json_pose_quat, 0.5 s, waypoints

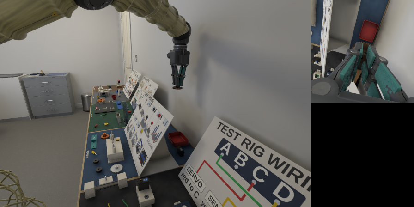R 913 -316 361, -2 0 -100, 95 -33 -2, 10. Camera 357 -850 520, 58 74 -34, 79 -61 1
{"arm": {"position": [0.913, -0.316, 0.361], "rotation": [0.005, -0.814, -0.580, 0.008], "gripper": 0.010}}

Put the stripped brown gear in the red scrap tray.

{"arm": {"position": [0.951, -0.309, 0.248], "rotation": [0.003, -0.812, -0.584, 0.002], "gripper": 0.007}}
